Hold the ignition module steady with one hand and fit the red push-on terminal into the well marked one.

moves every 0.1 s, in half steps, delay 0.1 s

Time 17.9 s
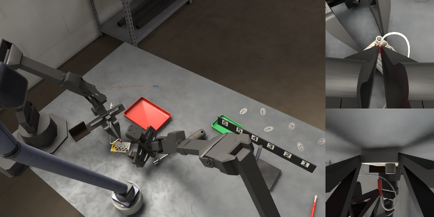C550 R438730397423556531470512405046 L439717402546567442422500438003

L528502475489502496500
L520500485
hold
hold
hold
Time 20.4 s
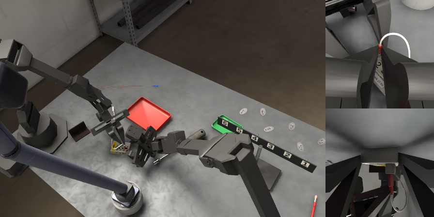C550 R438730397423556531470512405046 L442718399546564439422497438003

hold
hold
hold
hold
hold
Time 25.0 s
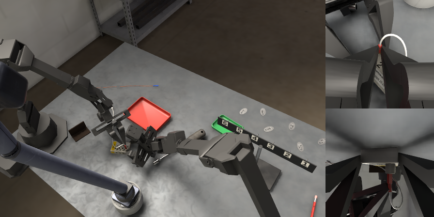C550 R438730397423556531470512405046 L442719399545565439421497438003

L503498503496498500500
L499504503494496501500
L497508503495496502500
L495512502
L491518504500498504500
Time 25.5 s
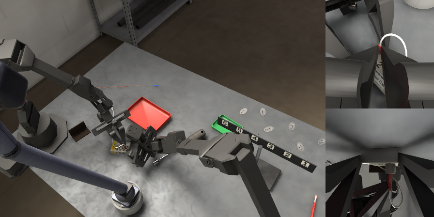C550 R438730397423556531470512405046 L442720399546564438422495437003

L486522504502500505500
L484528503503502507500
L482534504504502509500
L479538503
L477540503505502511500
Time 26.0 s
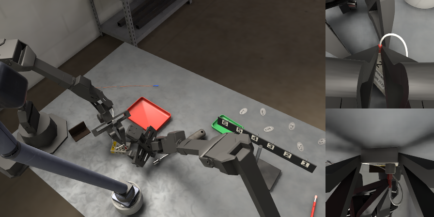C550 R438730397423556531470512405046 L442721399546564438422495437003

hold
hold
hold
hold
hold
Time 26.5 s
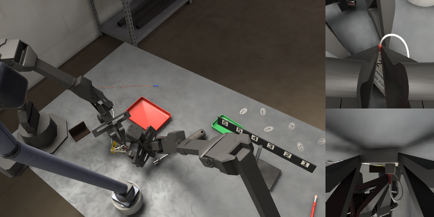C550 R438730397423556531470512405046 L442721399546564438422495437003

hold
hold
R501496506504498498500
hold
hold
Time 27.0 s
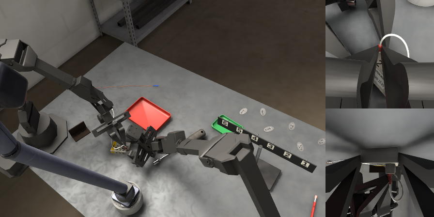C550 R438730397423556531470512405046 L442721399546564438422495437003

hold
hold
hold
hold
hold
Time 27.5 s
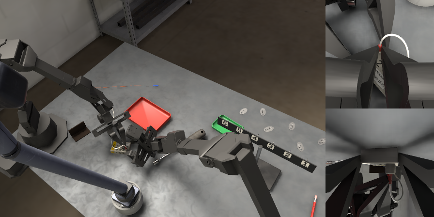C550 R438730397423556531470512405046 L442721399546564438422495437003

hold
hold
hold
hold
hold
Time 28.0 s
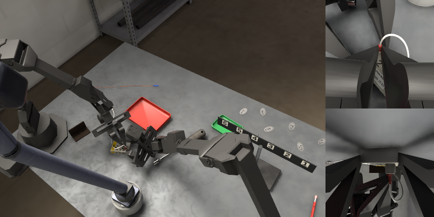C550 R438730397423556531470512405046 L442721399546564438422495437003

hold
hold
hold
hold
hold
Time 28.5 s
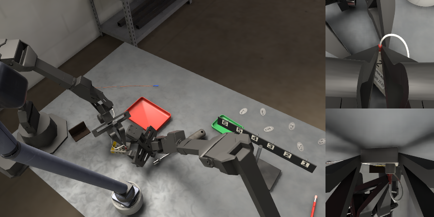C550 R438730397423556531470512405046 L442721399546564438422495437003

hold
L490512502502500504500
L501492502501500497500
L505482502500500496500
L507476501499498494500
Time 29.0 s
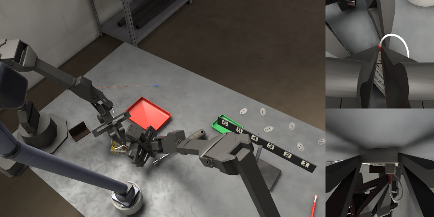C550 R438730397423556531470512405046 L442721399546564438422494437003

hold
L510476502
L510476502500500491500
hold
hold
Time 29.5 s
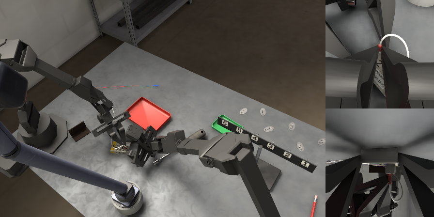C550 R438730397423556531470512405046 L442721399546564438423494437003

L508482503499498494515
L507484506500498496500
L500476515501494493500
L488462527501490488500
L478440545504482483500
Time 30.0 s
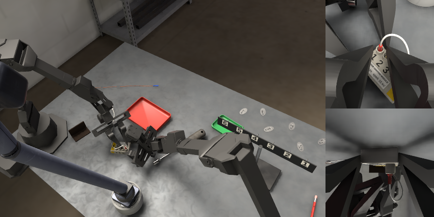C550 R438730397423556531471512405046 L442721400547564439423495436018

L473424558505476476500
L471412567506472473500
L469410573509470470500
L469412573510470469500
L471420567511472471500
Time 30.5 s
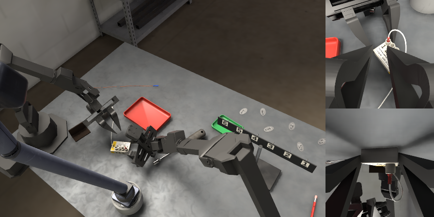C550 R438730397423556531471512405046 L437708410563558448433506426018

L473432558510476474500
L479444546510480478500
L485462531
L492476517504494489500
hold
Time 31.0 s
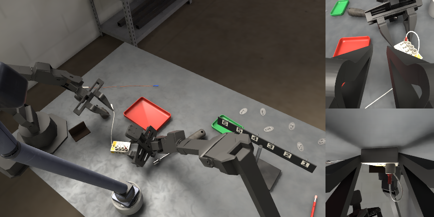C550 R438730397423556531471512405046 L432696422579550463448522417018

hold
hold
R493488503503488503500
R487482499503474503500
R479482492503454503500
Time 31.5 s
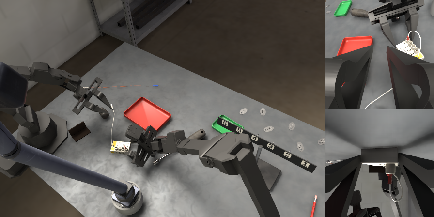C550 R438730397423556529473512405046 L431696422579549464448522417018

R471484484503440501500
R468486477504430498500
R470488472503426497500
R468488466503424497500
R465488461503424497500
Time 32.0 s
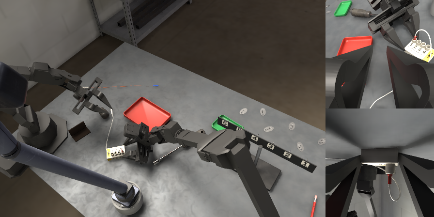C550 R433731393418558495513511401046 L431696422579549464448522417018

R460488454503424497500
R457488447501424497500
R455490441501430497500
R455490437501436497500
R459490442501448497500
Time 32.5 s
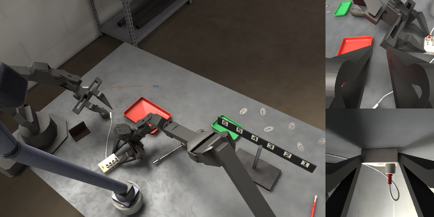C550 R427731385430559460556509417046 L431696422579549464448522417018

R465492450501458497500
R474492466502472499500
R484492479
hold
hold
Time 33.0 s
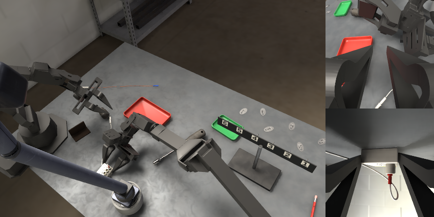C550 R422731377444560443575508435046 L431696422579549464448522417018

R495480498503498501514
R495468502503500503500
R493466505
R495460509
R504444520505504507500
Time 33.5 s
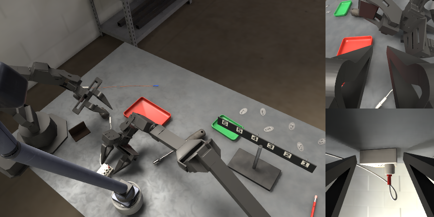C550 R422731377445561443576507435060 L431696422579549464448522417018

R518426531505508507500
R543404542505514507500
R564382551502518505500
R576374549502520505500
R580376543502520505500
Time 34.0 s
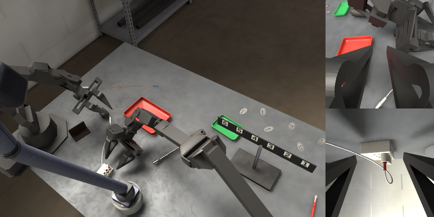C550 R429724381442561446572505430060 L431696422579549464448522417018

R573384531504516505500
R557396521505514507500
R536418513
hold
hold
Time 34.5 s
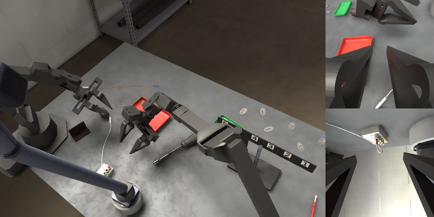C550 R442711387437561451564504423060 L431696422579549464448522417018

hold
hold
hold
hold
hold
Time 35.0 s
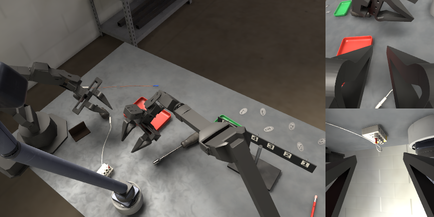C550 R443711387437561451564504423060 L431696422579549464448522417018

hold
hold
hold
hold
hold
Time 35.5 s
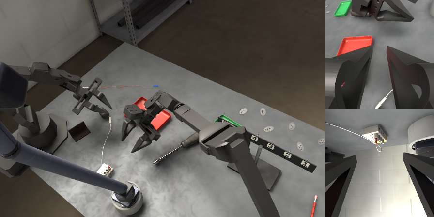C550 R443711387437561451564504423060 L431696422579549464448522417018

done
